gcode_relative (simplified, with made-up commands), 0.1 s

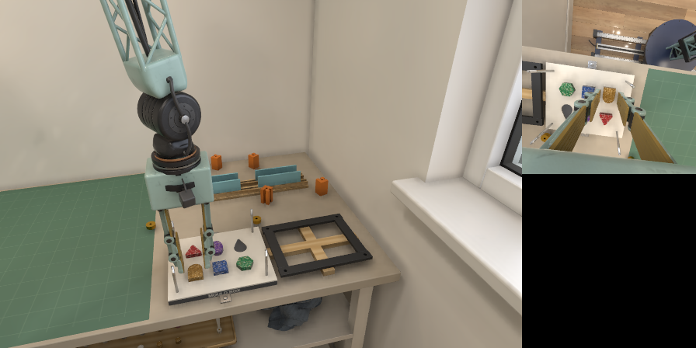R 599 -65 867, 0 0 -100, -81 58 0, 44. Base. Camera 263 -578 1404, 65 58 -48, 66 -75 -3

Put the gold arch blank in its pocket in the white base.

G91 G1 X-0.1 Y0.0 Z-5.9
